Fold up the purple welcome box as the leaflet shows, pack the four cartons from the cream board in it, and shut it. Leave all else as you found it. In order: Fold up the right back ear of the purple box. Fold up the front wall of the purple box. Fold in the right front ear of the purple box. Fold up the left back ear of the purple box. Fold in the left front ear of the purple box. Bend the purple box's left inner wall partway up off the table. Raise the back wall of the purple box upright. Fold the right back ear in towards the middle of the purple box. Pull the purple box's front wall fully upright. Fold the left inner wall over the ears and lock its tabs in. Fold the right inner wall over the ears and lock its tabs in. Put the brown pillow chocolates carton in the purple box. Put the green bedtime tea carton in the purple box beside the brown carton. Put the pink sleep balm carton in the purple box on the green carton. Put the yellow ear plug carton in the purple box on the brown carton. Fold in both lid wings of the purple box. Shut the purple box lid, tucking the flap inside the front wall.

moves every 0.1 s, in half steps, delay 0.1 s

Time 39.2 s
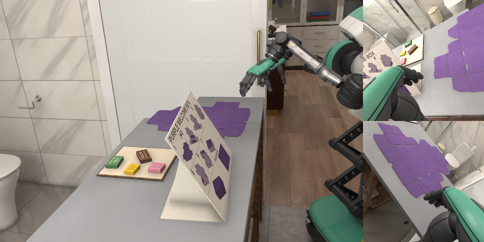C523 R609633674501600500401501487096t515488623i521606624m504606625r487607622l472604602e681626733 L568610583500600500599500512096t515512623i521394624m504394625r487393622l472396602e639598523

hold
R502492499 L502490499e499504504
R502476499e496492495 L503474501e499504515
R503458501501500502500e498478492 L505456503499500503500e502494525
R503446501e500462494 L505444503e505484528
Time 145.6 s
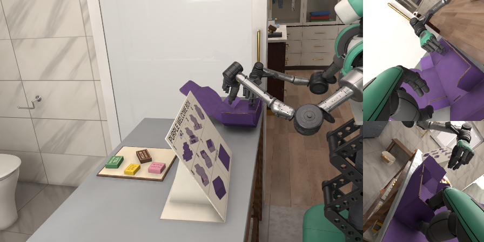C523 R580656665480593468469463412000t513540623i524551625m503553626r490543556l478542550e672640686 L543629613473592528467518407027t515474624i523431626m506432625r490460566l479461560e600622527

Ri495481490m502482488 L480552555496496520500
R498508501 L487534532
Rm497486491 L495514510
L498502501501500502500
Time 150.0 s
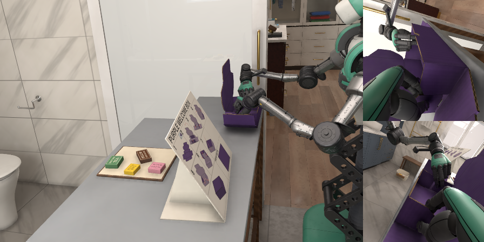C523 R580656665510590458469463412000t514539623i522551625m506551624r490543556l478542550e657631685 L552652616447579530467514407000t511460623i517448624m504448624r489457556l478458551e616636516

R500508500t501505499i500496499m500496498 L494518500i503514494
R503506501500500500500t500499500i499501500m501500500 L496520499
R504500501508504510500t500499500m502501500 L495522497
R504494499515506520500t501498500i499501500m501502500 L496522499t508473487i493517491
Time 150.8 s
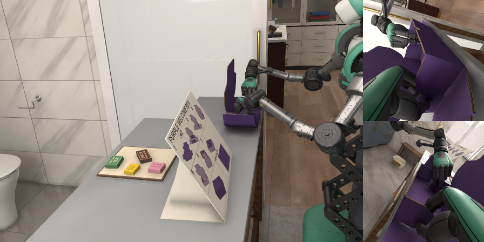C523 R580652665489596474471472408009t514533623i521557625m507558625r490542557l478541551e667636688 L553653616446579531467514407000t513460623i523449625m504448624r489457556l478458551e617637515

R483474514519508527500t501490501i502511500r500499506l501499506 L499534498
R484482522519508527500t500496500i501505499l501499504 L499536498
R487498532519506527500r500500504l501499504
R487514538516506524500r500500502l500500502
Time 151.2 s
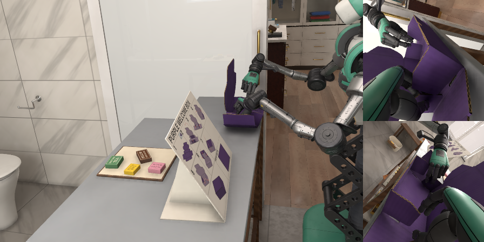C523 R577647669469594490471480406035t515521624i523571625m507572625r490541563l479539557e672636690 L553653616446578531467515407000t511460623i526449625m504448624r489457556l478458551e617637515

R481528527511506520500r500500502l500500502
R478532511505504515500
R484522503
R492508502501500502500r500499501
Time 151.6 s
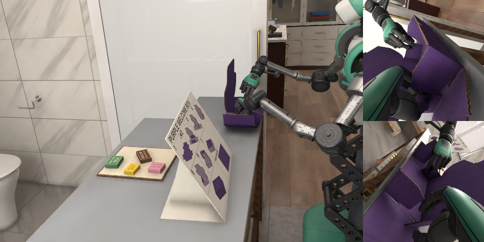C523 R573652674456590497470483406036t515521624i523572625m507572625r490541565l478539560e676639689 L553653616446578531467515407000t511460623i526449625m504448624r489457556l478458551e617637515

R496502501
hold
R494502496
R489502480499500496500
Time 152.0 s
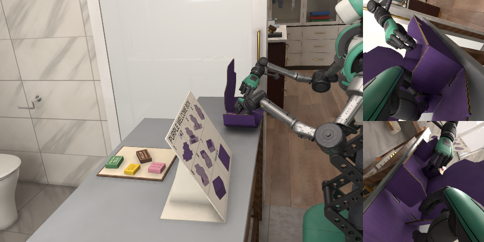C523 R573652673456590497470483406036t515521624i523572625m507572625r490540566l478539560e676639689 L553653616446578531467515407000t511460623i526449625m504448624r489457556l478458551e617637515

R486502464498498494500
R486502458497498490500
R488502456499498492500
R486502456504494499500
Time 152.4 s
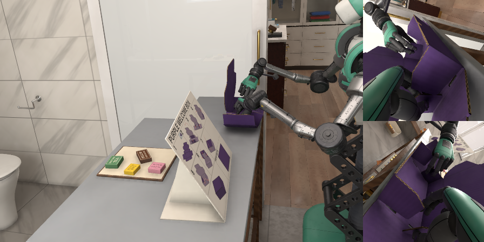C523 R571653664460592496471484406039t514519624i523572625m507572625r490540566l478539560e672639687 L553653616446578531468515407000t511460623i526449625m504448624r489457556l478458551e617637515

R484504457506492506500
R480504458511488515500t501505500
R476506457514486523500t500510500
R473508462514486529500t499517500
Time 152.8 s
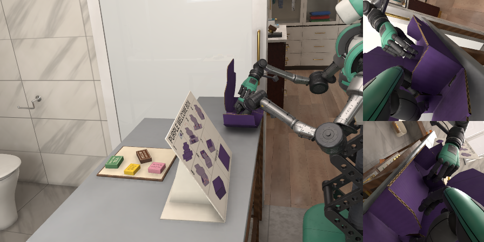C523 R568653657452588500479488403041t516516625i523572625m507572625r490540566l478539560e670640684 L553654616446578531468514407000t511460623i526449625m504448624r489457556l478458551e617637515

R476508476512488532500t499511499
R477506487511490532500
R476506491509490529500
R472506492507492523500t500501500
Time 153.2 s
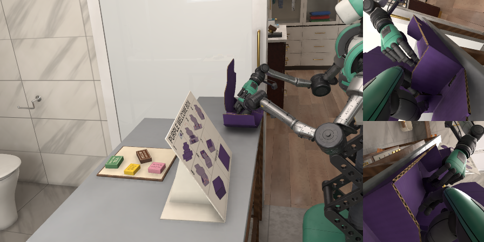C523 R563653653433575502489493401031t515526624i523572625m507572625r490540566l478539560e673642682 L553654616446578531468515407000t511460623i527449625m503448624r489457556l478458551e617637515

R471504495505494515500
Rt499498500
R494502502499500498500
R515498506495506485500t499497500
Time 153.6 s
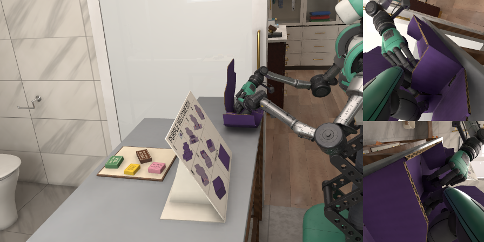C523 R560653652429570502492495400032t515525624i523572625m507572625r490540566l478539560e672642681 L553654616446578531468515407000t511459623i527449625m503448624r489457556l478458551e617637515

R527492512491510471500t499497500
R529488518487512466500t499496501
R524486522485512467500
R517480526485512467500
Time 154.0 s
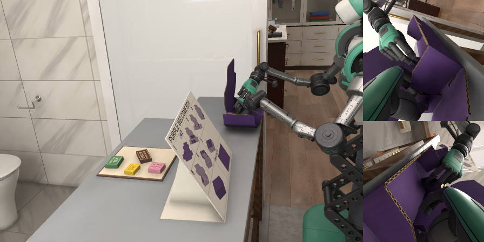C523 R567651656448585500481488403036t514521625i523572625m507572625r490540566l478539560e671640684 L553654616446578531468515407000t511459623i527449625m503448624r489457556l478458551e617637515

R514470531486512469500t501500500e480482509
R513458534486510475500
R516452530485508480500
R530464528485504480500
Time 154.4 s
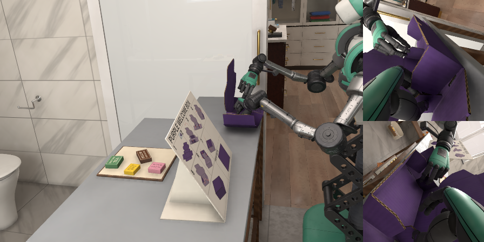C523 R572642662463593494471482406036t515521625i523572625m507572625r490540566l478539560e668636687 L553654616446578531467515407000t511459623i527449625m503448624r489457556l478458551e618637515

R546484525482498476500
R553498521479494475500
R550504517482494476500
R530506509489496485500
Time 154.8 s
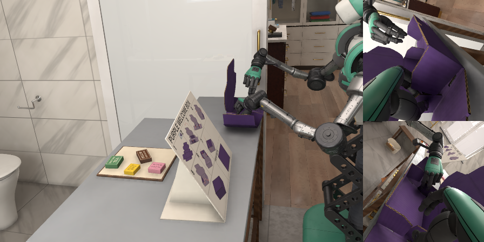C523 R584641665478596480471475408036t515521625i523572625m507572625r490540566l478539560e671636690 L553654616446578531468515407000t511460623i527449625m503448624r489457556l478458551e618637515

hold
hold
hold
hold
hold
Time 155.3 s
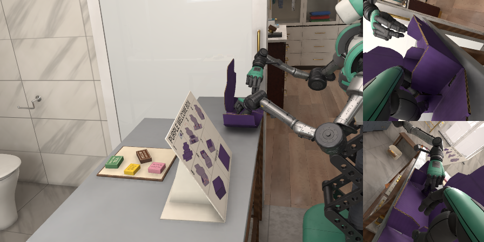C523 R584641665480596480471474408036t515521625i523572625m507572625r490540566l478539560e671636690 L553654616446578531468515407000t511460623i527449625m503448624r489457556l478458551e618637515

R494502502
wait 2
R496504501t500501499
R495516504t500506499i501496500m500496500 L497530499
R493528504t500505500 L497528499
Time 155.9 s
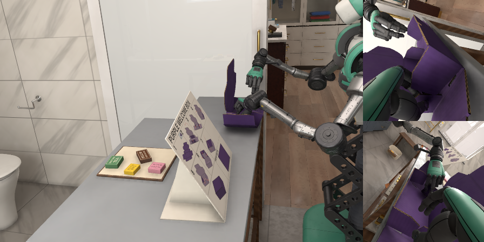C523 R584641666479596480471474408035t515522624i523572625m507572625r490540566l478539560e672636690 L553654616446578531467515407000t511459623i527449625m503448624r489457556l478458551e617637515

R495534504i500496500m500496500 L498526501
R496534501t500503500i500496500m500496500 L497522499
R496534501t500504500i500496500m500496500 L497520499
R496530501i500496500m500496500 L497518499
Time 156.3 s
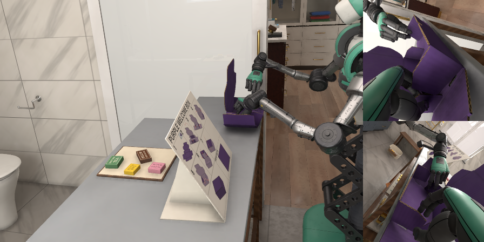C523 R584648666480596479471474408024t516527624i524566625m506567625r490540566l478539560e673637689 L553653616447579531467514407000t511460623i527449625m504448624r489457556l478458551e617637515

R498520501t499503500i500496500m500496500 L498514501
Rt499503500i500496500m500496500 L496512501
Rt500504500i500496500m500496500
Rt500504500i500496500m500496500
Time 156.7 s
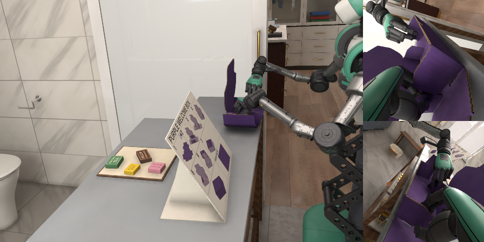C523 R584651666480596480471474408015t515531624i524562625m506562625r490540566l478539560e674638689 L552653616447579530467514406000t512460623i527449625m504448624r489457556l478458551e617636515

Rt500504500i500496500m500496500
Rt500504500i500495500m500496500
Rt500504500i500495500m500496500
Rt500504500i500495500m500495500
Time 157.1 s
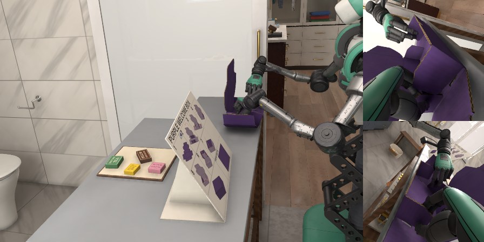C523 R584651666480596480471474408004t515537624i524556625m506556625r490540566l478539560e674638689 L552653616447579530467514407000t512460623i527449625m504448624r489457556l478458551e617636515

R494508502t500504500i500495500m500495500
R489514504t500500499i499499500m500498500
R485518505493500498500t501511496i498494497m499497498r500500499l501500499
R484520503486498496500t502522491i497489495m499492495r500500497l501500497
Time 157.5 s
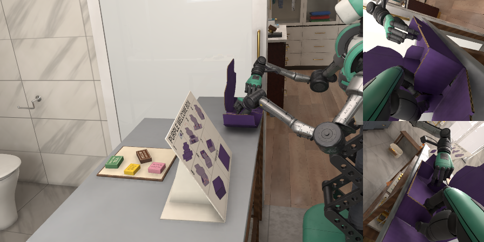C523 R582653667480595478471473408000t515538624i524554626m506553625r490540566l479539560e673638688 L552653616447579530467514407000t512460623i527449625m504448624r489457556l478458551e617636515

R485520499484496495500t503529486i496485493m499488493
R485518494485496494500t503527487m499488493r500500497l501500497
R490514495491498497500i497484493m498487492r500500497l501500497
Rm498486492
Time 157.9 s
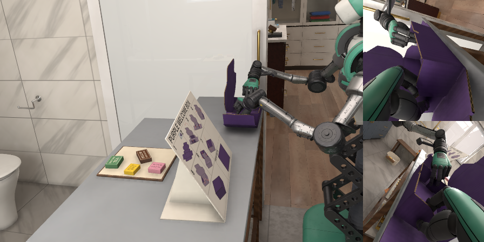C523 R580656666484593468472465411000t515541623i522553625m504554625r490540562l479539556e669638686 L552653616447579530467514407000t512460623i527449625m504448624r489457556l478458551e617636515

Rm501485491r500500497l500500498
Rr500501497l500500498
hold
R497506497502498493500r500501497l500501498
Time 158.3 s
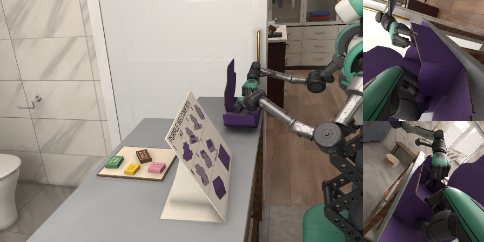C523 R579656665484593468472465411000t515541623i527552625m501553625r490540559l479539553e669638686 L552653616447579530467514407000t512460623i527449625m504448624r489457556l478458551e617636515

R494506496503496484500
R494508494504494480500m503485490r500501498
R493508492503494478500
R493508492503494478500t503527487m502485491r500501499l500501499 L497512499
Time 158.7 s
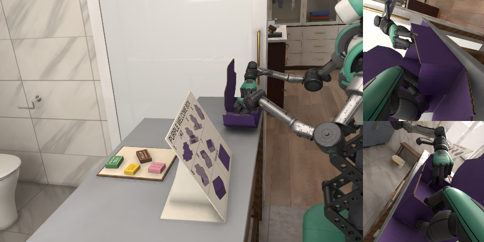C523 R579656664497595470471470409000t516541623i527552625m507553625r490541557l479540552e663634686 L552653616447579530467514407000t512460623i527449625m504448624r489457556l478458551e617636515

R496510493502494480500m498486493r499502499 Lt505473488i493512495
R497512497501496485500
hold
Ri493486492m499485491l500501500 Li497515493
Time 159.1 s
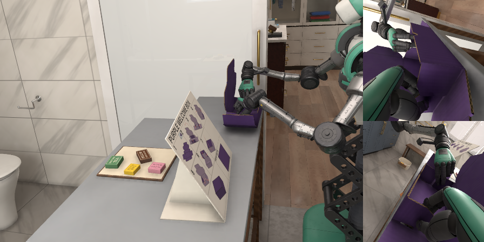C523 R579656664505596471471474408000t515541623i527551625m505554625r489543556l478541551e659632685 L553653616447579530467514407000t511459623i522447626m503447625r489457556l478458551e617636515

hold
hold
Rt502526488i493485493m496487493
R500508500500500500500
R502506499504504511500
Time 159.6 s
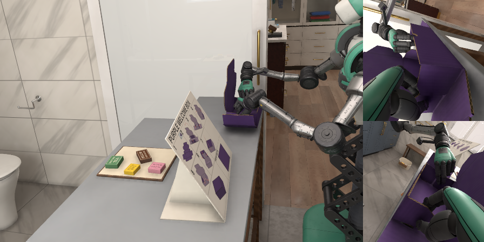C523 R578656664506596471471474408000t516541623i528551625m509554625r489543556l478542551e658632685 L553653616447579530467514407000t511459623i521447625m503447625r489457556l478458551e617636515

R506502500508508525500 L494508502t505475488
R508500499511510532500 L494506502
R506498500510510530500
R504498501507508521500t503526487i492485492m496485491
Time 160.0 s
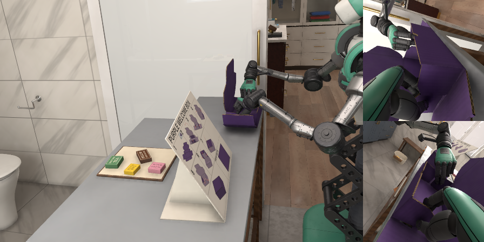C523 R579656663485596478470474408000t516541623i528551625m509554625r489543556l478542551e668637686 L552653616448580530467514407000t510459623i521447625m503447625r489457556l478458551e616636516

L496508499
R498502501501500502500
Rt508526488i500487495m503481489
hold
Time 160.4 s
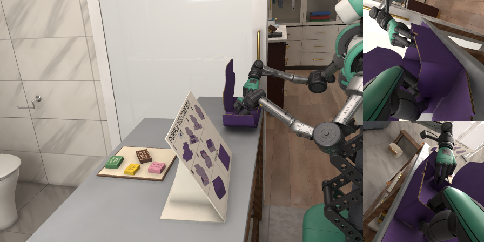C523 R579656664482596479470475408000t512541623i519551624m502554625r489543556l478542551e670638687 L552653616447580530467514407000t510459623i521447625m503447625r489457556l478458551e616636516

hold
Rt506527488i499487494m499484490
R500504500499500498500
R498504501494496489500
